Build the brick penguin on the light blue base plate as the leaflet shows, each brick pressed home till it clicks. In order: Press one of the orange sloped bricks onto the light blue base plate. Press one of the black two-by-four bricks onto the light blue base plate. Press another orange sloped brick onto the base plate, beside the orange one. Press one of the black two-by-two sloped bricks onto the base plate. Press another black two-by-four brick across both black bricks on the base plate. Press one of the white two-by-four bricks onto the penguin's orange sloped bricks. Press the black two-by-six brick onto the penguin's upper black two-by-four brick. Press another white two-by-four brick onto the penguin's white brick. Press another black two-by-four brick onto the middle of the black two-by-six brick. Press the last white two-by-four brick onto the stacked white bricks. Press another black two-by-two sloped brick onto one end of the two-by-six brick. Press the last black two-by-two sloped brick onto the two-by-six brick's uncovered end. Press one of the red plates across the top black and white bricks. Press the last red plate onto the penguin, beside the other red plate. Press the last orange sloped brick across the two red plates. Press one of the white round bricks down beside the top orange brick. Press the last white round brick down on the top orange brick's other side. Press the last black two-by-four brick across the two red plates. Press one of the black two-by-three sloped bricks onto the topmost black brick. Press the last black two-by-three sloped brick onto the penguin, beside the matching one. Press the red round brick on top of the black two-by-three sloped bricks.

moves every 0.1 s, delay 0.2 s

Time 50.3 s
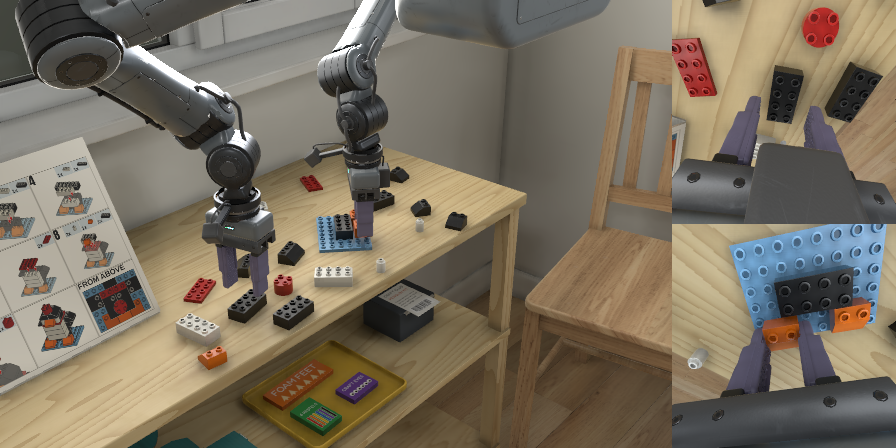C528 R506672571500600501494499600030e531560626 L457668517500600499587500451047e423553467

R498505500
R500503500
R500502500
R500503500
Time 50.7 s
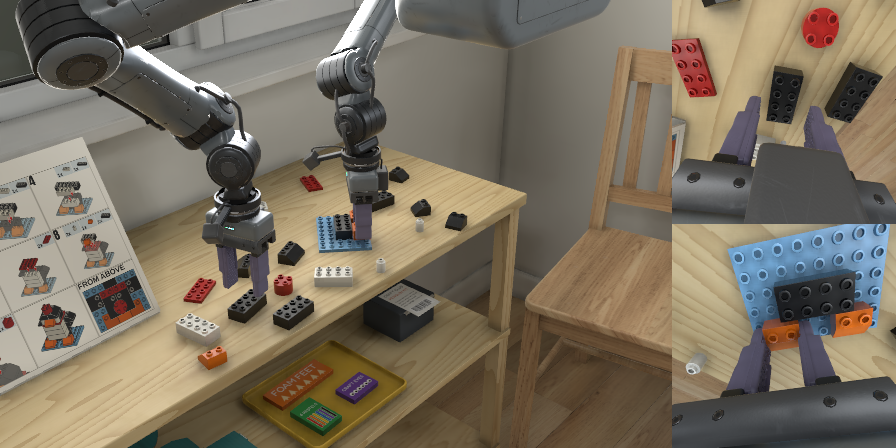C528 R505674571500600501494499600030e531561625 L458668517500600499587500451047e423553467

R500506500
R500508500
R500507500
hold
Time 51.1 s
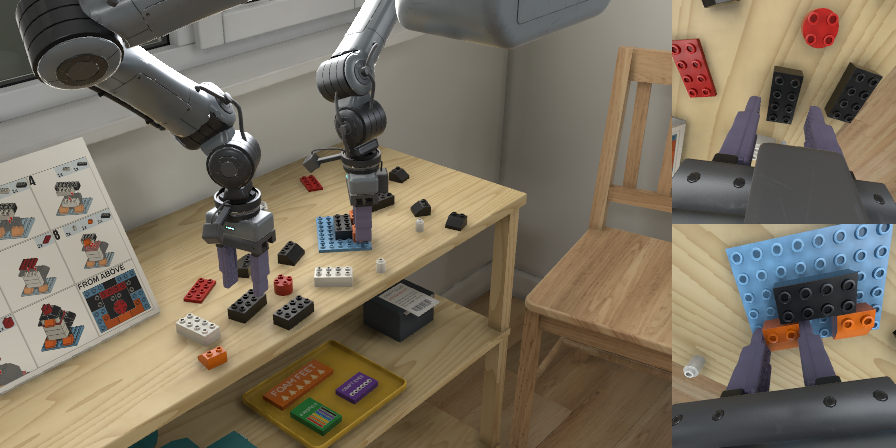C528 R505675571500600501494499600030e531562625 L458668517500600499587500451047e423553467

hold
R500503500
R500501500500500500510
R500500500
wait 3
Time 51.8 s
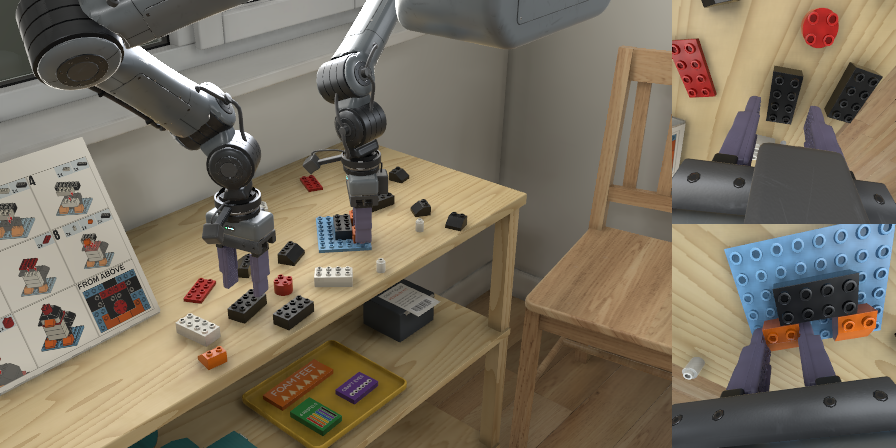C528 R505675571500600501494499600030e531562625 L458668517500600499587500451047e423553467

hold
R500498500
R501486500
R504474504500500500506
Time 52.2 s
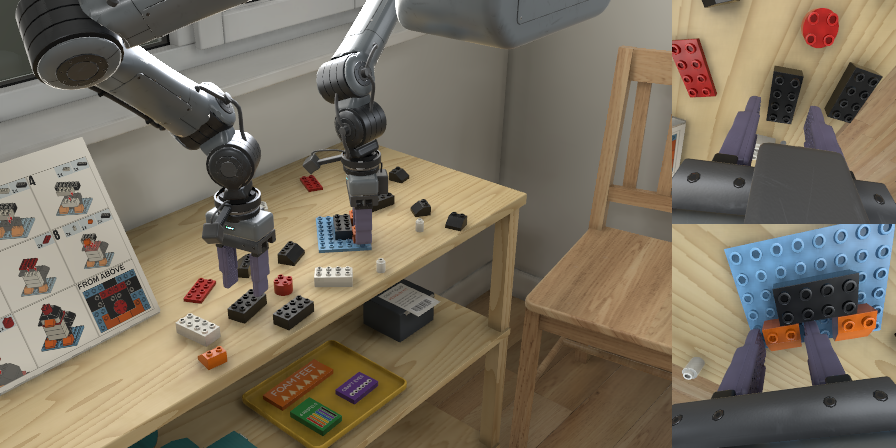C528 R505675571500600501494499600040e531562625 L458668517500600499587500451047e423553467

R517474519500498500500
R533480534500495500500
R543488543500494500500
R543494543499495500500e554493541
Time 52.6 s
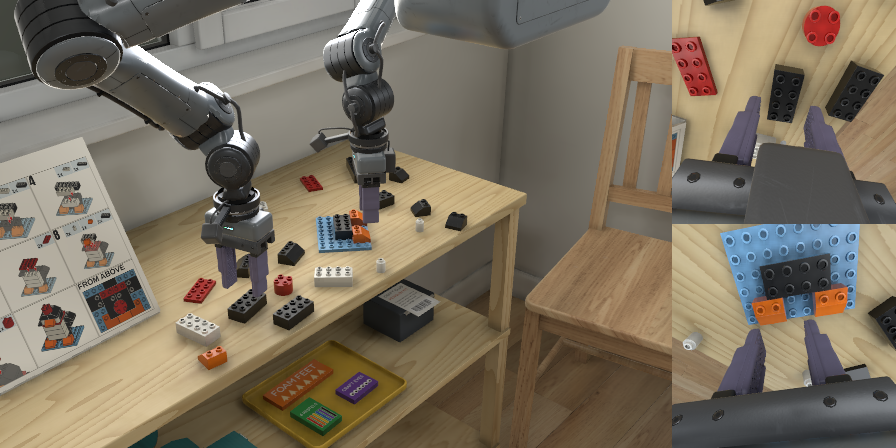C528 R509667575500600501493499600040e534556631 L457668517500600499587500451047e423553467

R539499539499495500500e563505535
R535504534500496499500e556506525
R523510522500497499500e538508513
R510514511500498500500e524513504
